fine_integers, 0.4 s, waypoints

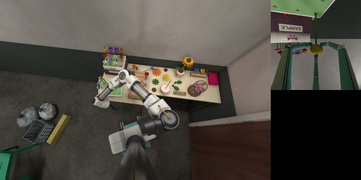R 626 138 176, 97 -7 -23, 18 86 48, 34, tips 0 -21 199, 19 13 200, -22 14 200. Base. Camera 30 -21 1177, 34 -12 -93, -34 -94 0
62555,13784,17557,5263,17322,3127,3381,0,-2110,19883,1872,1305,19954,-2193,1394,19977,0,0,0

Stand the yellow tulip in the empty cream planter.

62563,13770,16409,5274,17375,3128,1903,0,-1821,19808,1019,928,19738,-999,774,19644,2,13,0
